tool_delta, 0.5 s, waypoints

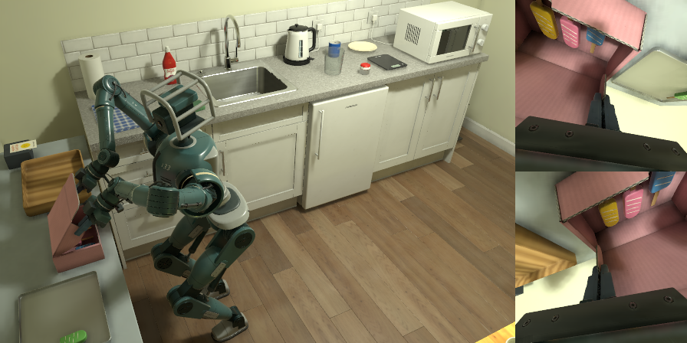R -710 1033 1269, -73 62 -29, 29 -11 -95, 2. L -619 1034 1079, -70 61 -37, 54 11 -84, 2. Base. Camera 2000, 0 59 81, 100 0 0

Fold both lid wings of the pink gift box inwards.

R514497503499486502498 L517504502502488498520
